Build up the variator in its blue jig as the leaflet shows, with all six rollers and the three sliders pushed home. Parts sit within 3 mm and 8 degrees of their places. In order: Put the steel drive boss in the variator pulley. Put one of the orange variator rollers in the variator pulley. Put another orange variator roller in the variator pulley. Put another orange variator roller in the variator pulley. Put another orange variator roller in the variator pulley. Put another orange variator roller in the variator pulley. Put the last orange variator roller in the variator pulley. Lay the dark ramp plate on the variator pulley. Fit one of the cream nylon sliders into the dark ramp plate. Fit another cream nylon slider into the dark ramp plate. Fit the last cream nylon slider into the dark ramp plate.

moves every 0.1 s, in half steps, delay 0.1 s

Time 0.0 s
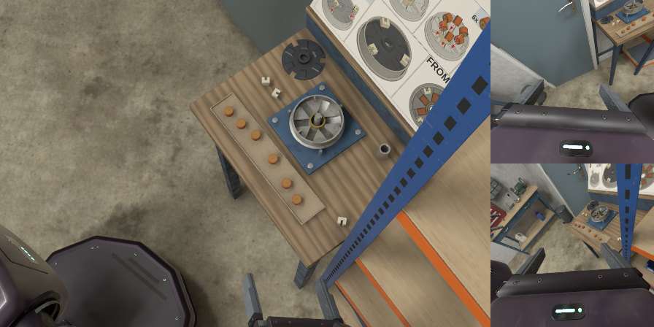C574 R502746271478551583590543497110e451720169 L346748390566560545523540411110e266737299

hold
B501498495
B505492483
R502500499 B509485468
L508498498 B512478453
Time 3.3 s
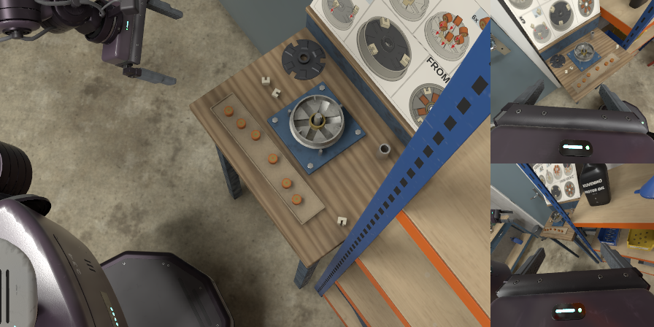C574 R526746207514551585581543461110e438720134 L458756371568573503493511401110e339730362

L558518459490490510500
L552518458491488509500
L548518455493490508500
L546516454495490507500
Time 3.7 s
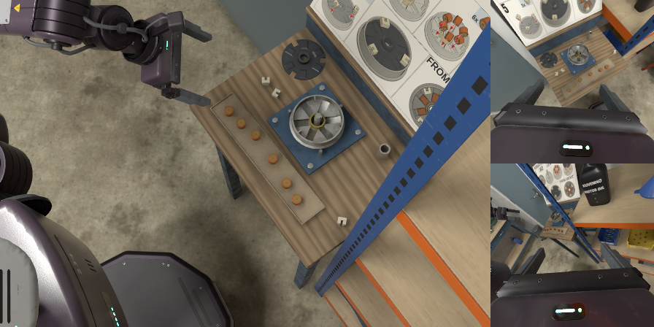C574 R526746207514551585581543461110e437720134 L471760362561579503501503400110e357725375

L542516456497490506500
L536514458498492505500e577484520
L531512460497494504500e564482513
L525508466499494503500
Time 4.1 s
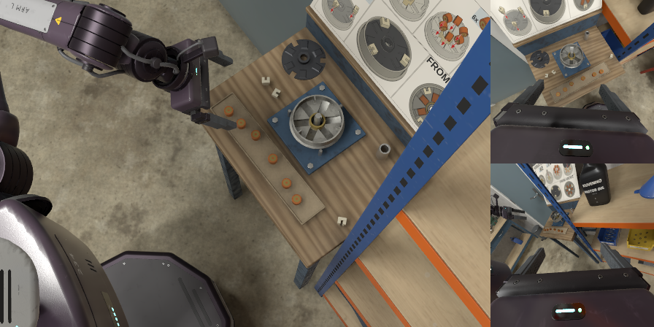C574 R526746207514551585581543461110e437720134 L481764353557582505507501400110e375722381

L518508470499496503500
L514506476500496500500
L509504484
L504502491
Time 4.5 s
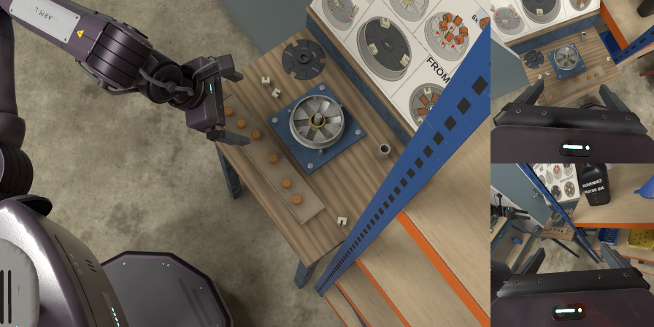C574 R526746207514551585581543461110e437720134 L485766347556583506511500401110e386720383

L499500498500500500500
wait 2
L497498499
hold
L511506499500498500460
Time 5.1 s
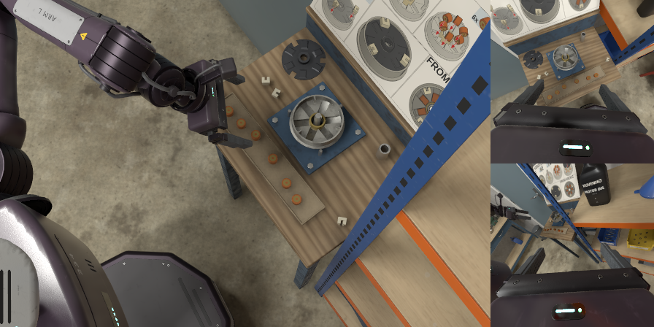C574 R526746207514551585581543461110e437720134 L486766346556583507511500401110e388720383

L538520499499496498460
L564532499499494498460
L581542499501492497500
L593546495502492495500
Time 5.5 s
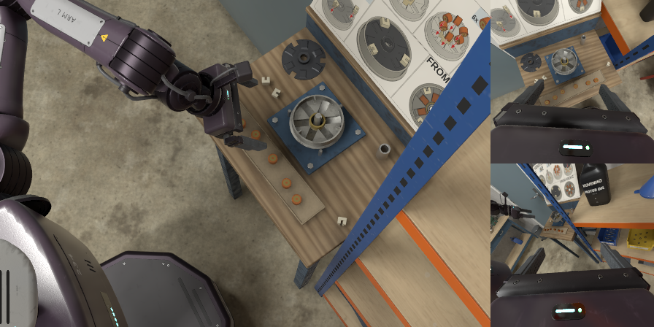C574 R526746207514551585581543461110e437720134 L494770346556583508514500401110e396721383

L595548494502492495460e586508483
L594548497503490496460e587510475
Re503496501 L594546497502490495473
L594546497500490496500
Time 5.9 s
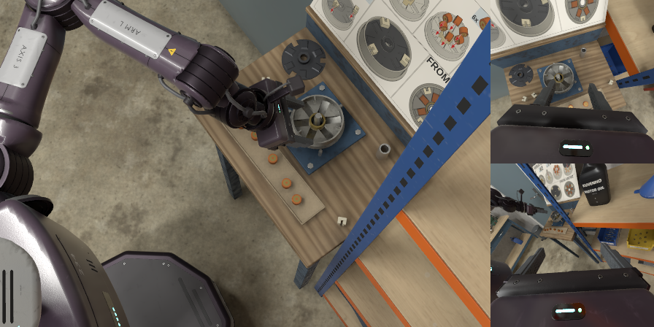C574 R526746207514551585581543461110e437721134 L516781345557581513521501402057e416723379

L593548499500490496500
L592550498502492495500
L594548497502492495500
L589544497502492495500
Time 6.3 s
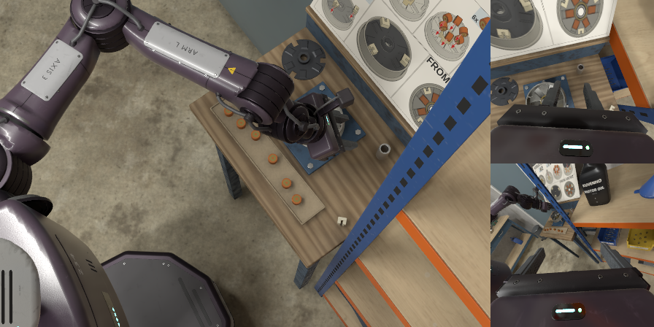C574 R526746207514551585581543461110e437719134 L537792344558580517528500404045e433727371

L578540496502492495500
L558534498500494496500
L534532500
L514524501501498497500
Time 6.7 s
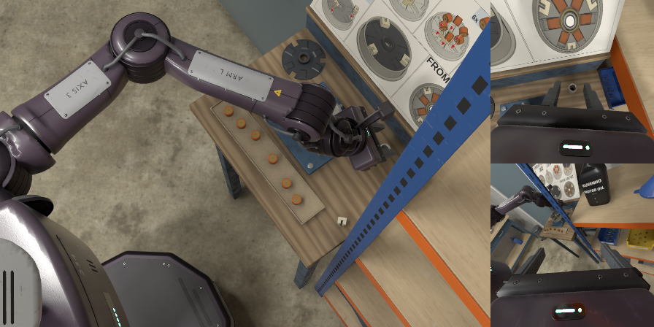C574 R526746207514551585581543461110e437719134 L555802344559578520533500406045e446733360

hold
hold
hold
hold
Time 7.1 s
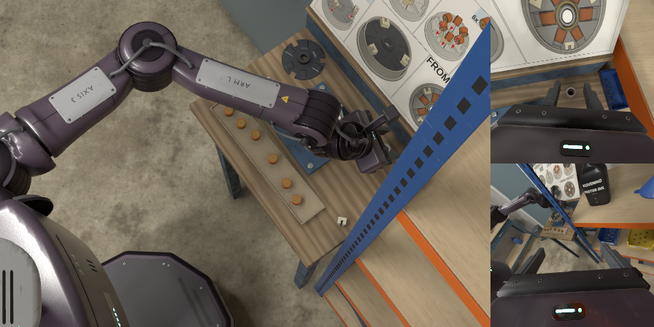C574 R526746207514551585581543461110e437719134 L557805344559578521534500406045e447734358

hold
hold
L496498502
L495496503
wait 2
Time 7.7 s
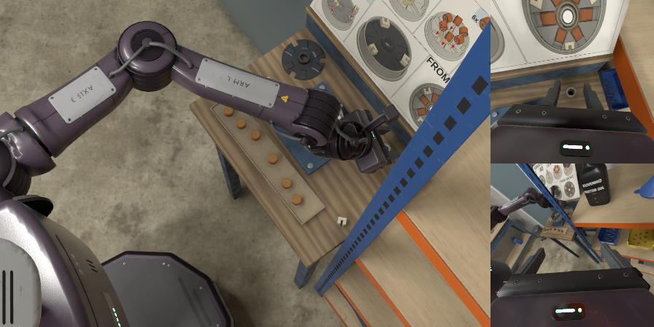C574 R526746207513551585581543461110e437719134 L557805344559578521534500406045e447734359

hold
L494514501
L493528499
L493526499
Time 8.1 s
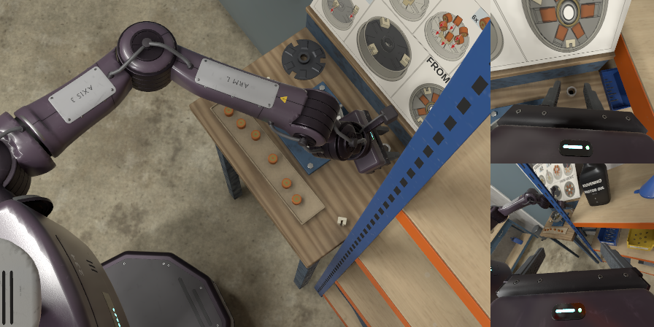C574 R526746207513551585581543461110e437719134 L556807344559578521534500406045e447735359

L496518500
L496514502
L497512499500500500467
L497508499
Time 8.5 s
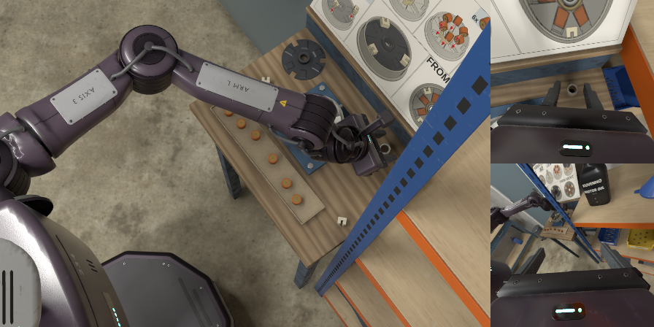C574 R526746207513551585581543461110e437719134 L556811344559578521534500406045e447737358

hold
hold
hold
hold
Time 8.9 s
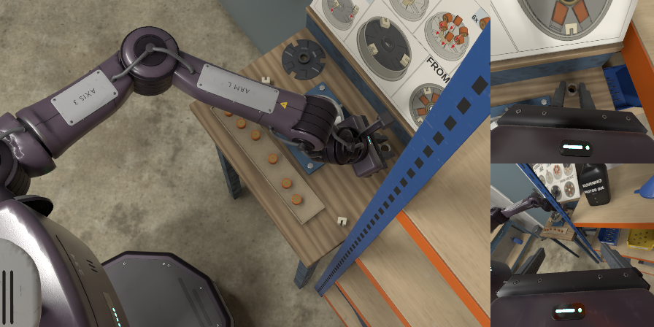C574 R526746207513551585581543461110e437719134 L556812344559578521534500406025e447738358

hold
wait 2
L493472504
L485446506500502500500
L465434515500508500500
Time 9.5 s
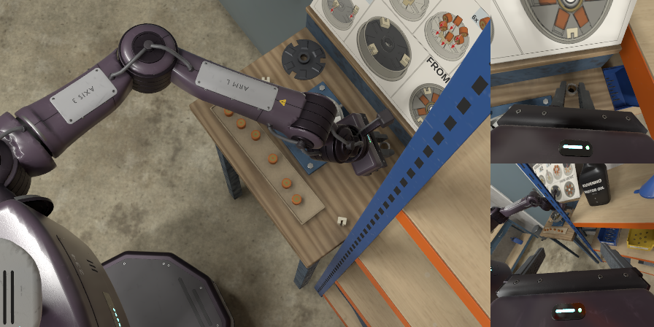C574 R526746207513551585581543461110e437719134 L555809344559578521534500406023e447737359

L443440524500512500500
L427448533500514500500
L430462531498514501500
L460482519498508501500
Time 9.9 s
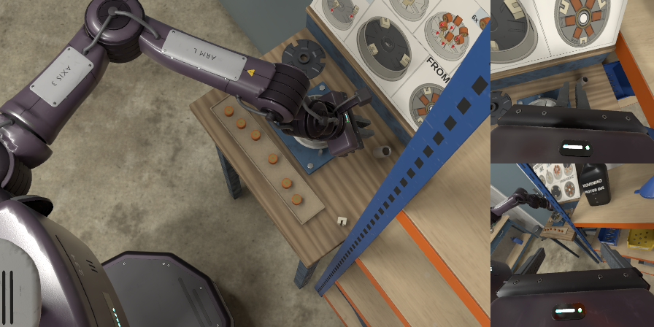C574 R526746207513551585582543461110e437719134 L543796350561578516525500403012e435730370

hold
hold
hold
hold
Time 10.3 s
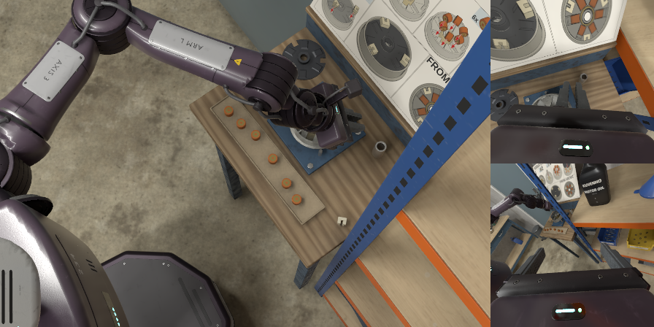C574 R526746207513551585581543461110e437719134 L540795351561578514523500403012e430729373

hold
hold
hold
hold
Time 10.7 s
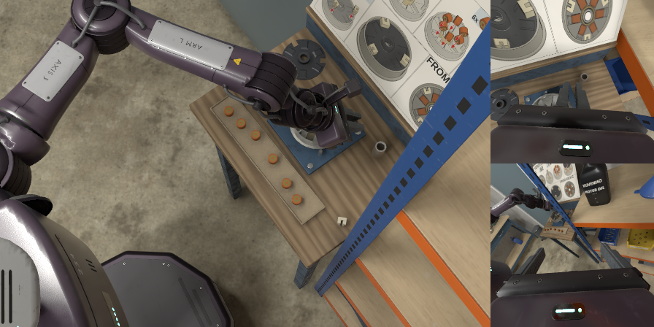C574 R526746207514551585581543461110e437719134 L540795351561578514523500403012e430729373

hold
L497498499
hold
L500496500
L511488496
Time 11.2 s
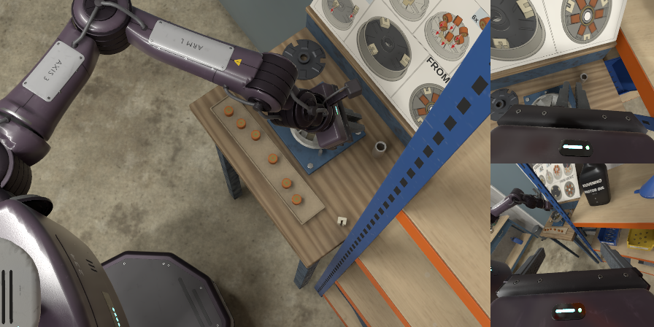C574 R526746207513551585581543461110e437719134 L540795351561578514523500403012e430729373

L524488489500500500533
L540512481
L549536478500502500500
L546542480
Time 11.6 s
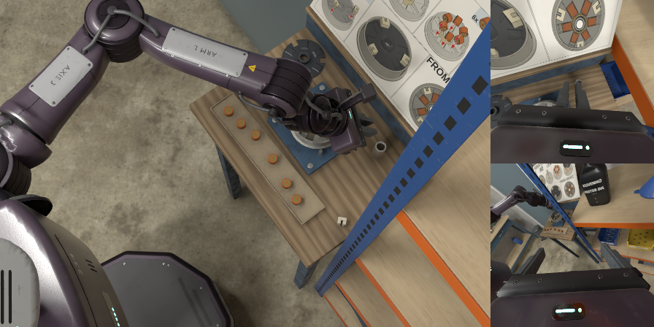C574 R526746207514551585581543461110e437719134 L547796348561578514523500403012e436730369

L531534485
L514528492
L504520498
L497512499
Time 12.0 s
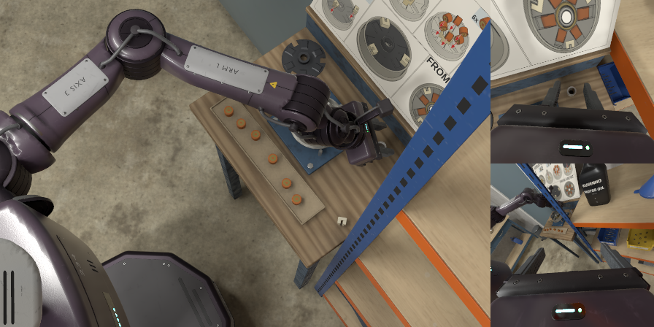C574 R526746207513551585581543461110e437719134 L554804345561578514522500402045e443734363

L498502501
hold
hold
hold
L497512499
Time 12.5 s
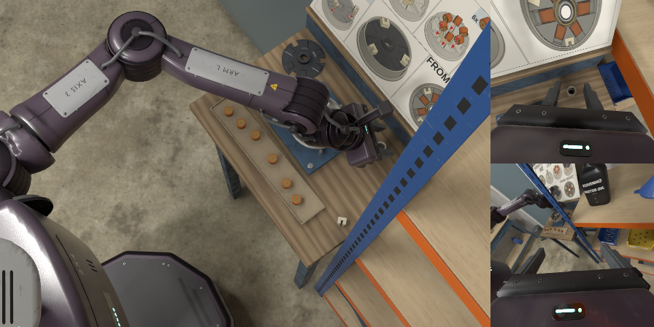C574 R526746207513551585581543461110e437719134 L554805345561578514522500402045e443734363

L497526499
L498526501
L498518501
L497514499
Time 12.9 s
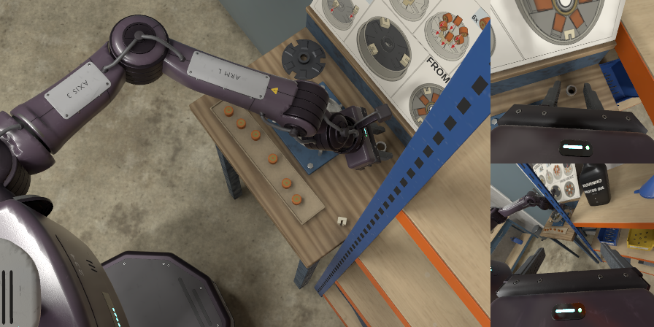C574 R526746207514551585581543461110e437719134 L554809345561578514522500402045e443736362

L497512499501500497467
hold
L496504502500500500500
hold
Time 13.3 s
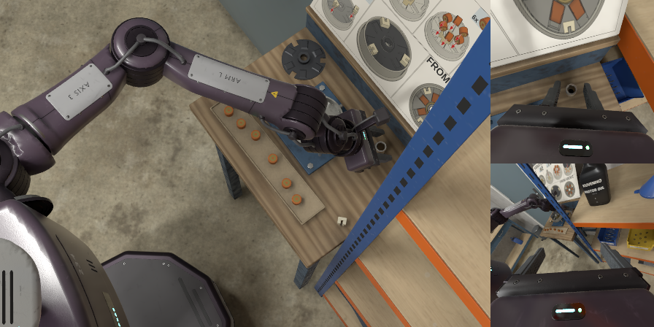C574 R526746207513551585581543461110e437719134 L554812345562577514522500402045e443738362

hold
hold
hold
hold
L494472501
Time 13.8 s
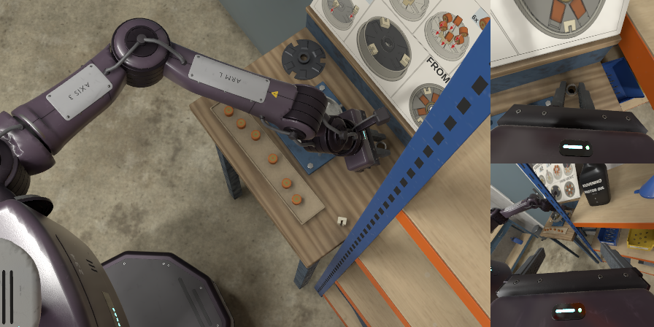C574 R526746207513551585581543461110e437719134 L555813345561578514522500403023e443738362

L487446505
L466434514500504500500
L444438523500506500500
L430446531500506500500
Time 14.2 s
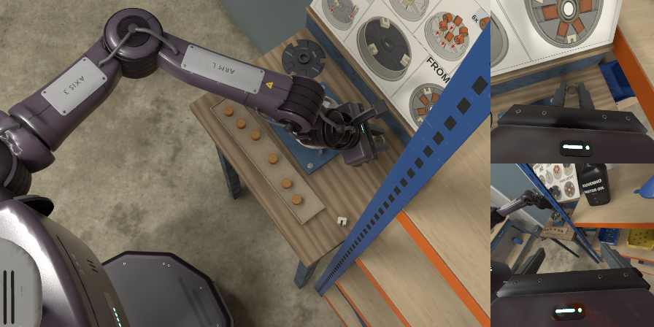C574 R526746207513551585581543461110e437719134 L551804346562578513521500402023e440734366

R496498502 L423454535498508501500
L422458536498508501500
L425462534500508500500
L434468529500508500500
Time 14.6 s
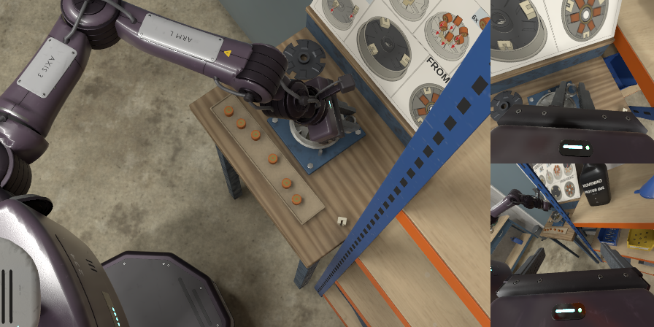C574 R526746207513551585581543461110e437719134 L535793353562578510516500401023e424729376

L444480523500506500500e445486521
L461500517
L478514510
L490514503
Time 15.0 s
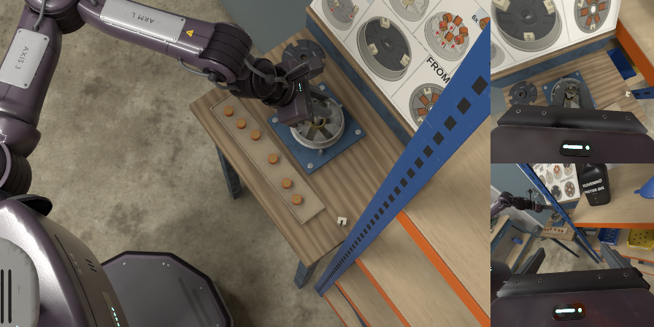C574 R526746207513551585582543461110e437719134 L524789358563577507511500401023e411727381

hold
L498498501
hold
hold
hold
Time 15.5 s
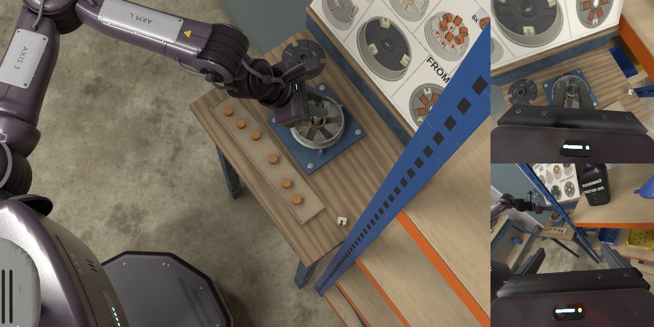C574 R526746207513551585581543461110e437719134 L523791358562578507511500401023e410727381

hold
L498506501
L497516499
L497518499
L496518502
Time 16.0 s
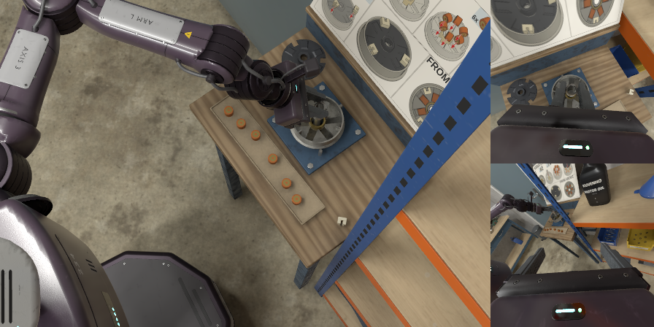C574 R526746207514551585581543461110e437719134 L523793358562578507511500401023e410728381

L496526502
L496534500
L497536499
L497536499
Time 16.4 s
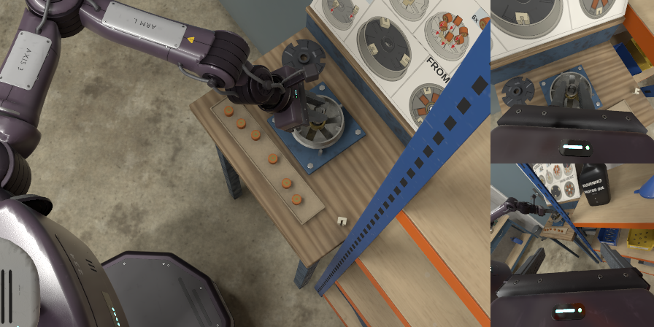C574 R526746207513551585581543461110e437719134 L523799358563578507512500401023e410730381

L496530500
L496524500
L496520500
L496516500
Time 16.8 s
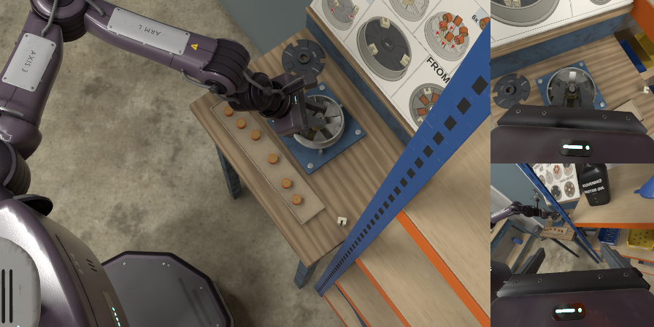C574 R526746207513551585581543461110e437719134 L523806358563578507512500401023e411733381

L496508500
hold
hold
L496498500500500500510
L496498500500500500507
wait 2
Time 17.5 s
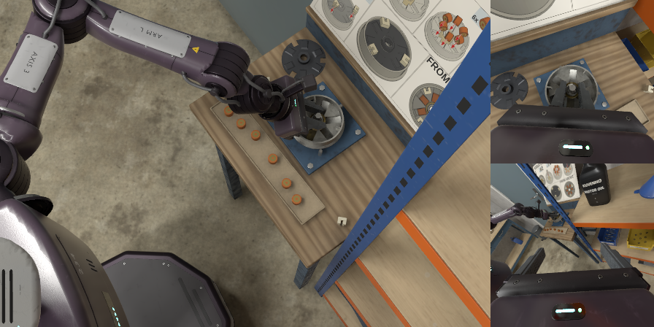C574 R526746207513551585581543461110e437719134 L523809358563578507512500401023e411734380

hold
L498498501
hold
L498490501
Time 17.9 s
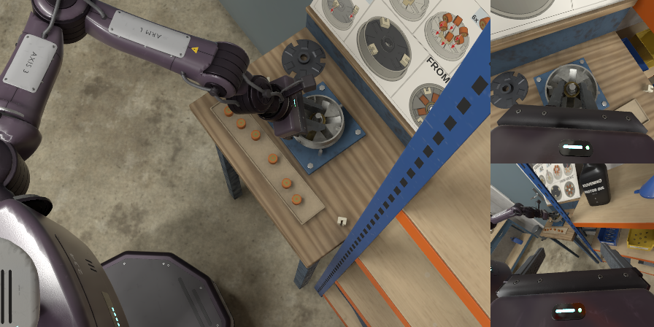C574 R526746207514551585581543461110e437719134 L522809358563578507512500401030e411734380

L498478501
L498466501
L495462498
L483468489498504496500
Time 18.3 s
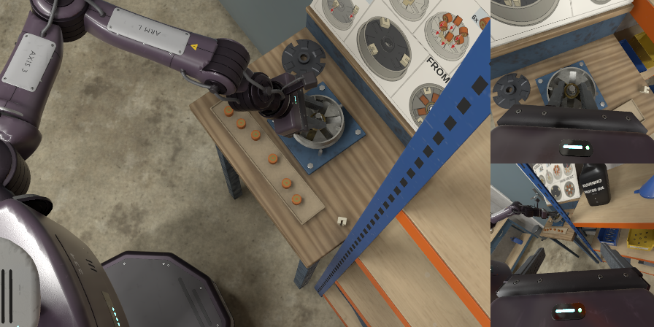C574 R526746207513551585581543461110e437719134 L523804358563578507512500401030e410733381

L468478479501506493500
L450500466500510488500
L435522456500512487500e436512508
L430530452500512484500e432512505
